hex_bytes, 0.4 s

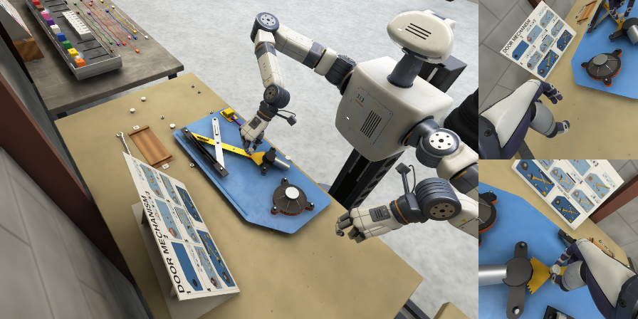R 91 754 673, 0 100 0, -79 0 -62, 7, tips 15 32 124, 15 63 125, 7 45 63, -10 43 56, -22 42 51. L 351 664 311, 0 100 1, 100 0 2, 47, tips 15 -16 124, 24 -78 125, 6 -78 125, -10 -41 66, -21 -39 60. Base. Camera 826, 5 77 63, 100 -6 0

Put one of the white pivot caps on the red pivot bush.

8067FC82E7F5808800FFF800800800800800800800800800800800800800800800800800800800800800847800800800800800800800800800800800800800800800800800800
